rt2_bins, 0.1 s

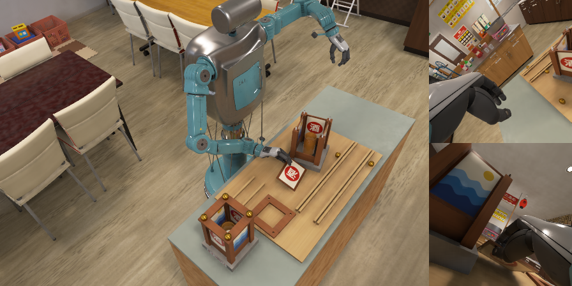R 459 -104 865, 78 26 -57, 60 -7 80, 1, tips 15 40 124, 21 54 125, 4 56 126. L 400 361 1154, 0 0 -100, -100 0 0, 20, tips 15 -29 124, 21 -64 125, 4 -65 126. Base. Camera 971 -1005 2101, -52 45 -73, 73 68 -10

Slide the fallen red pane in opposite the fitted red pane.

0 128 126 134 128 128 128 255 128 128 128 128 128 128 128 128 128 128 128 128 128 128 128 202 128 128 128 128 128 128 128 128 128 128 128 128
